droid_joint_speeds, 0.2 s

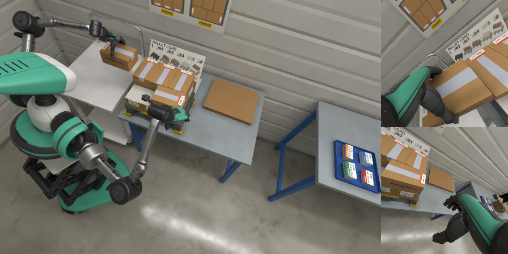R joints 132 98 -78 113 -90 94 -161, 415 -448 366, -1 0 -100, 100 -7 -1, 80, tips 15 -1 125, 21 94 126, 4 94 125, -12 95 122, -27 96 107. L joints 145 38 -108 102 86 -86 81, 559 133 346, 1 0 -100, -93 -36 -1, 96, tips 15 15 121, 21 -112 120, 4 -111 123, -12 -112 119, -28 -105 102. Torso joints 163. Base. Camera 29 -760 1160, 45 26 -85, 64 -76 11

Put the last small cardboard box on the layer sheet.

[0.00, 0.00, 0.00, 0.00, 0.00, 0.00, 0.00, 0.17, 0.000, 0.000, 0.000, 0.000, 0.000, 0.000, 0.000, 0.000, 0.000, 0.000, 0.000, 0.000, 0.000, 0.000, 0.000, 0.03, -0.53, 0.15, -0.09, 0.20, -0.13, 0.41, 0.00, 0.000, 0.000, 0.000, 0.000, 0.000, 0.000, 0.000, 0.000, 0.000, 0.000, 0.000, 0.000, 0.000, 0.000, 0.000, 0.000, 0.000, 0.000, 0.00]
